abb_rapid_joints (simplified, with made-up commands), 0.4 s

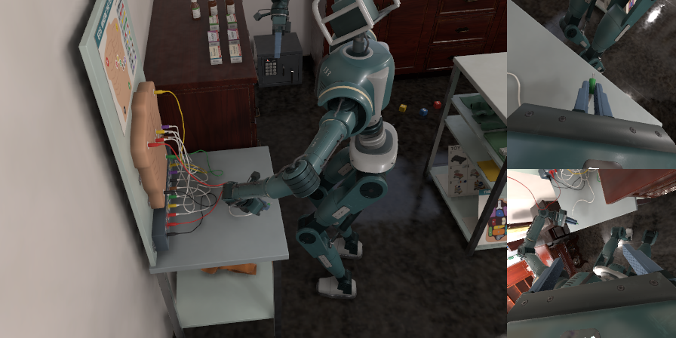R joints -25 131 53 120 -23 60 -142, 324 -87 1175, -5 60 -80, 17 -79 -59, 110. L joints 82 77 -118 96 125 -73 50, 289 347 802, -40 -52 -76, -75 66 -6, 11. Torso joints 379. Base. Camera 17 1448 2028, 20 -71 -68, -97 -23 -4
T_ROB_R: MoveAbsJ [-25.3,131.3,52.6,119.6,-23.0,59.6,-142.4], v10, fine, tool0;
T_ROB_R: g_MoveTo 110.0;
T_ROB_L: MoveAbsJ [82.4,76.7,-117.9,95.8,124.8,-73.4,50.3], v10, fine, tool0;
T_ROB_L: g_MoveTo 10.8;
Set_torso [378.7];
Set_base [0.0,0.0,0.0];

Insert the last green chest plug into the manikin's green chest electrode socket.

T_ROB_L: MoveAbsJ [92.6,86.2,-107.8,112.3,113.0,-81.4,37.3], v300, fine, tool0;
T_ROB_L: g_MoveTo 0.0;
Set_base [0.2,0.1,0.0];
